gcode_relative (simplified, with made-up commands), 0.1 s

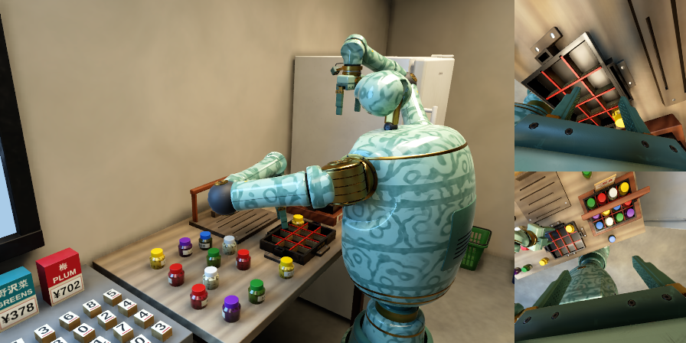R 332 -169 451, 0 0 -100, 0 -100 0, 110. L 398 98 82, -10 -15 -98, 80 -60 1, 68. Base. Camera -373 994 642, 67 -67 -31, -70 -71 1

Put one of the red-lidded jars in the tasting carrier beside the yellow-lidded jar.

T2 G91 G1 X-2.9 Y24.2 Z0.5 A0.9 B-0.5 C0.1 S68.2
